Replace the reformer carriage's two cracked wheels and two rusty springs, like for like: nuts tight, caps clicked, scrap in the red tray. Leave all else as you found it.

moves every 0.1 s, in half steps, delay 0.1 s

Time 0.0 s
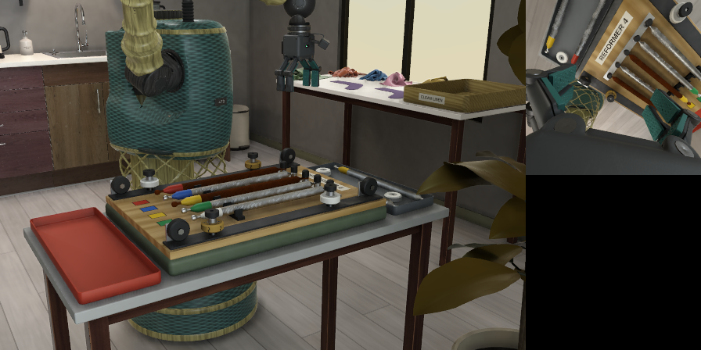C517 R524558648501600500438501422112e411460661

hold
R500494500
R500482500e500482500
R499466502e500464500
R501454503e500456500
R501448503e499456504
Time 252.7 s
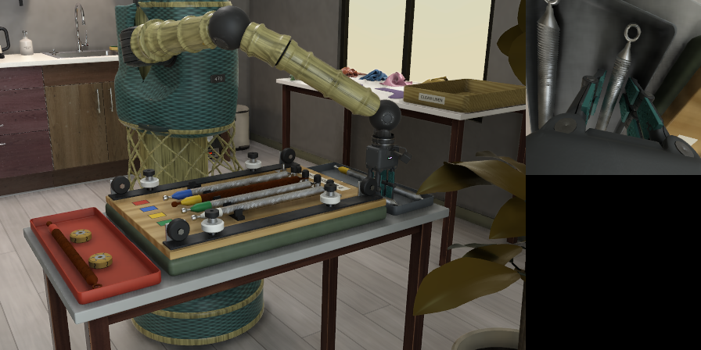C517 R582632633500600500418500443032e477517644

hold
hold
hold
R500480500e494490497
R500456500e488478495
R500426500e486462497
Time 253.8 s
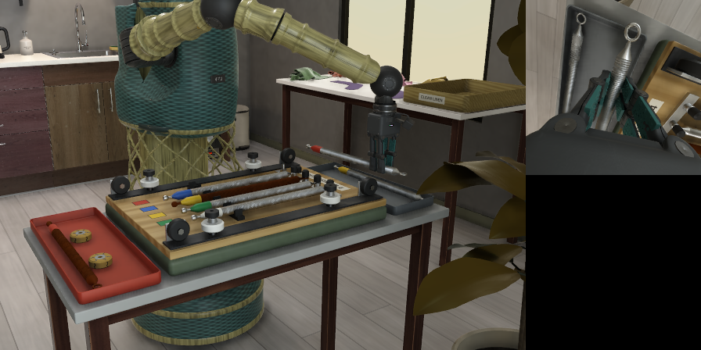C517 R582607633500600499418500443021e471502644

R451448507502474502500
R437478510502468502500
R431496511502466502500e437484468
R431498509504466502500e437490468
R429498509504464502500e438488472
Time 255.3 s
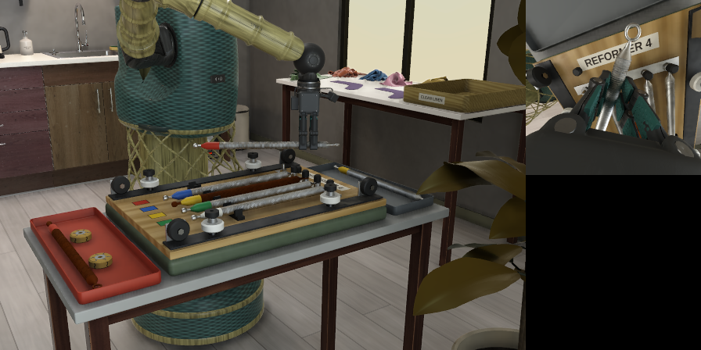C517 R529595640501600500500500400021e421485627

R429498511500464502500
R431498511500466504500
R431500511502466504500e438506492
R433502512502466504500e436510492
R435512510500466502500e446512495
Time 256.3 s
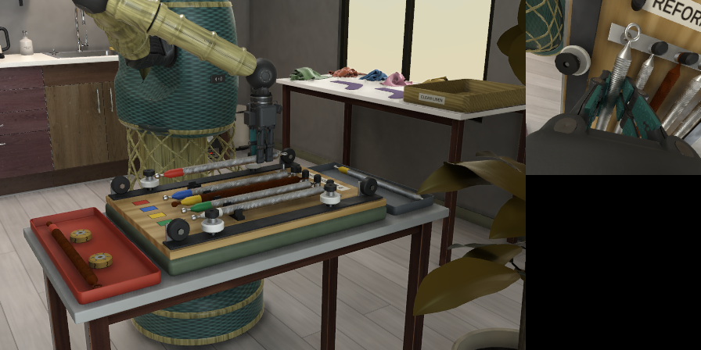C517 R498607645500600501553501415021e394493621

R500504502
hold
hold
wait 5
R500500500498498502500
hold
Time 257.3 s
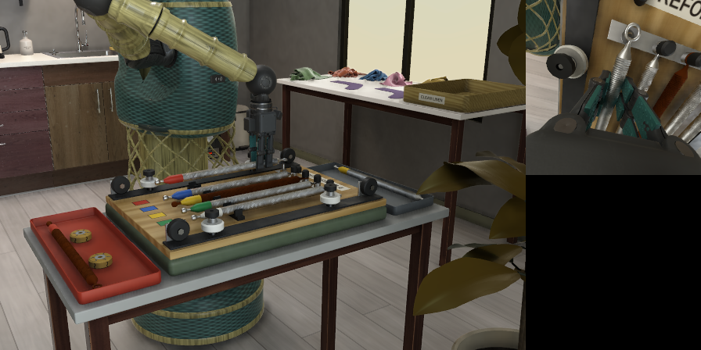C517 R498610645500600500553500415021e395494621

R500504500
R500508500
R500508500
R500508500
R500508500
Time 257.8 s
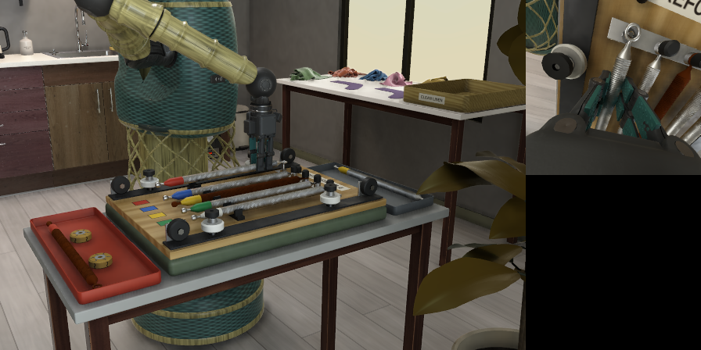C517 R498612645500600500554500416021e396494621

R502508500
R502506500
R500506502
R500508502
R500508500e502510496
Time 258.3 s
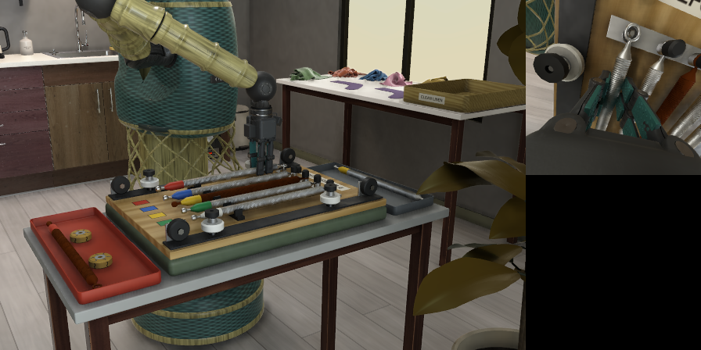C517 R498615645500600500554500416021e397495620

R500508500e500510496
R500508500e504506498
Re506500501
R500498500
hold
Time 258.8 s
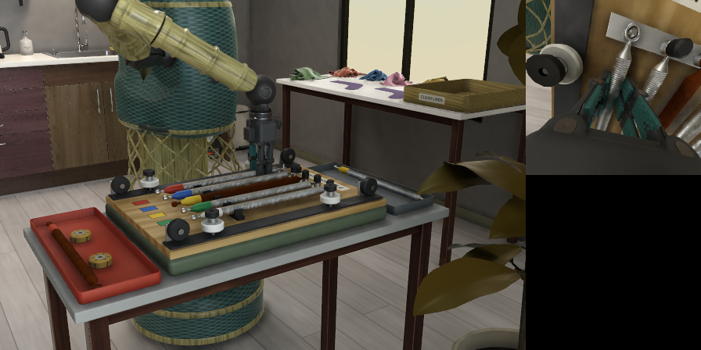C517 R498617645500600500553500415021e398497620

hold
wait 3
R500498500500498502513
hold
hold
hold
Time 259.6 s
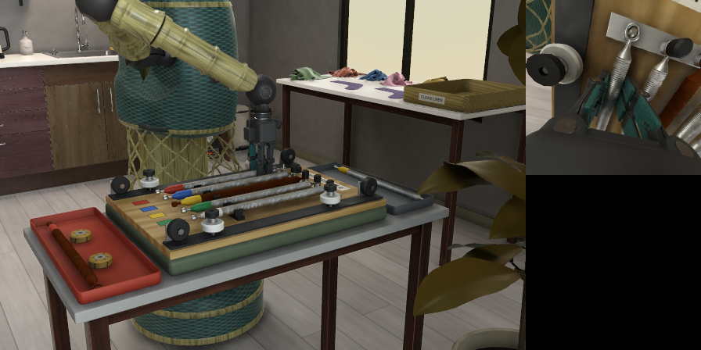C517 R498617645500600500553500415033e398497620

R502498502
R500482502
R500464500
R506452505e489480507
R515452510e497482506
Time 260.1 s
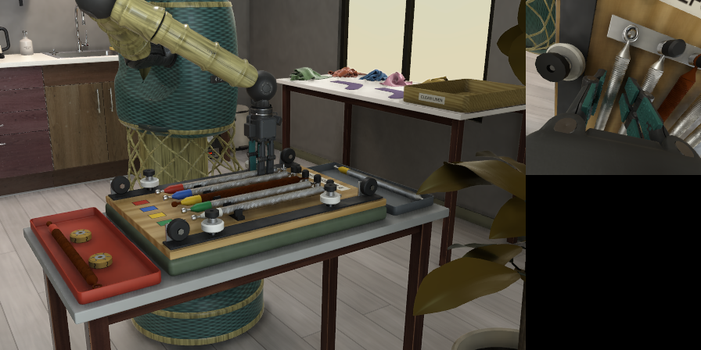C517 R498613645499600500554500416034e397495621

R532470521500500500500
R553488533
R572498545e584494508
R585500555e597500512
R587502557e599500516
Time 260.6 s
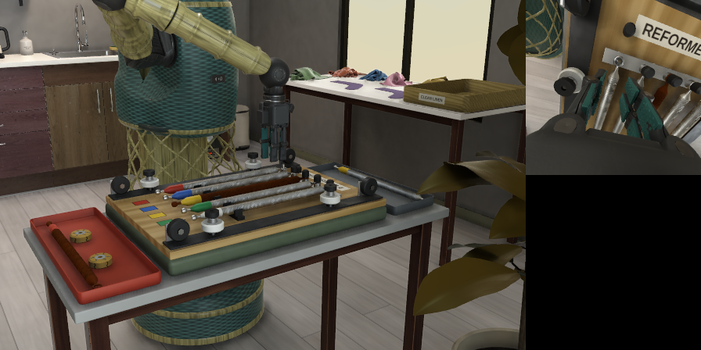C517 R509606652499600500554500416034e408491623

R581500554e593500519
R564500542e569502515
R541502528e545504510
R521502512
R506500505
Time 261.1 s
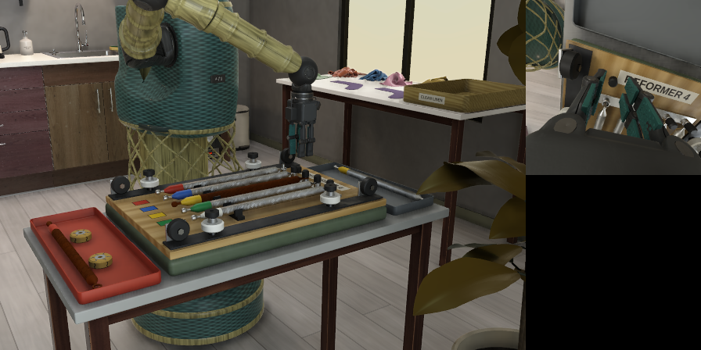C517 R528606664499600500554500416034e430491627

hold
hold
hold
R500516498
R500530498
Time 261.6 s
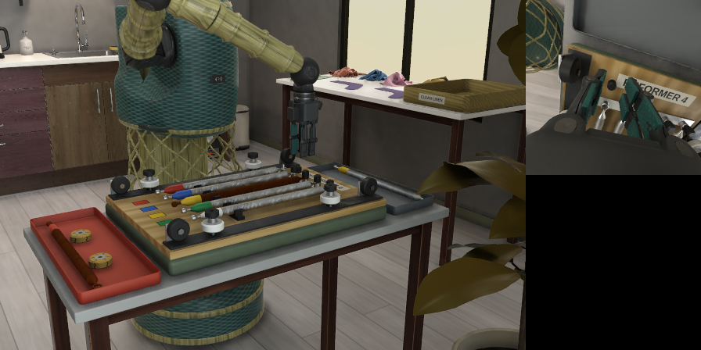C517 R529606665500600500554500416034e430491627

R500540498500500498500
R500542498e509528493
R500538500
R500532500
R500518502
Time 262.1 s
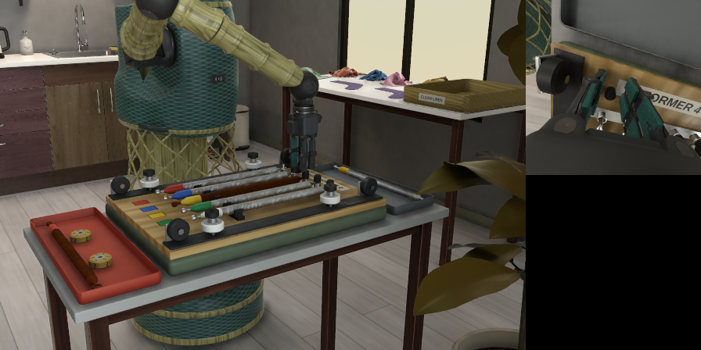C517 R529617664500600500554500416034e433497626

hold
R500498500
R500500500500500500466
hold
hold
R500498500
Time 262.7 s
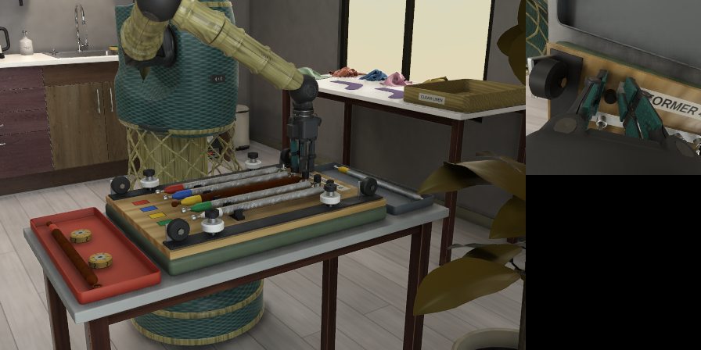C517 R529619664500600500554500416021e434498626

hold
hold
hold
R500482500
R500464500
R490452495e472478499
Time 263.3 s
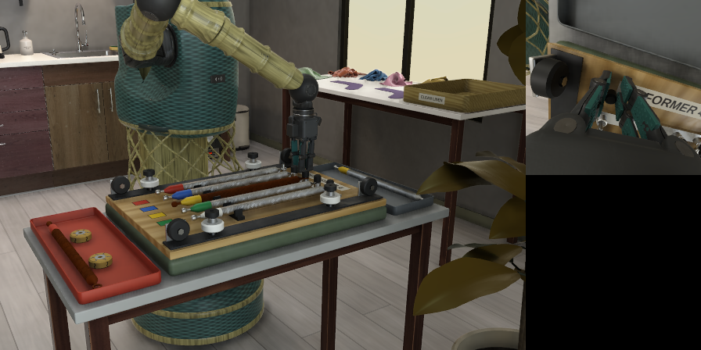C517 R529617664500600500554500416019e433497626

R479450488e458480496
R462466476e447484491
R453486471e445492489
R460500476e457500490
R473506483
